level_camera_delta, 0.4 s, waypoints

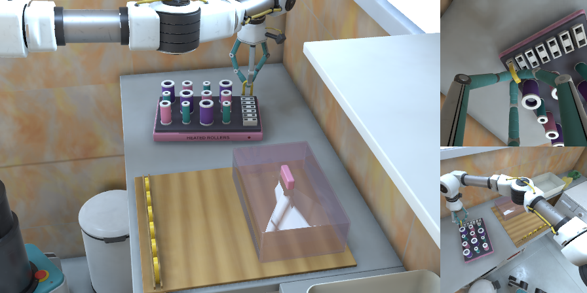R 83 751 1390, -4 99 16, -85 5 -52, 8, tips 0 -8 199, 11 6 200, -9 6 199. Base. Camera 1678, 0 58 82, 100 0 0

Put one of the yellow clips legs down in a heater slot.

R500503502493500500492t500503499i492495497m503501500 B500500500
